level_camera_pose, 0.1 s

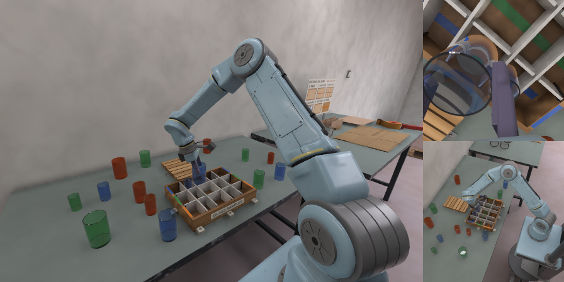R -50 368 648, 34 94 -1, -5 0 -100, 57. Base. Camera 476, 0 35 94, 100 -1 0
R488592412534594499495500400057 B500500500

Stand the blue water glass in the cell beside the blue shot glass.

R488596412534594499495500400048
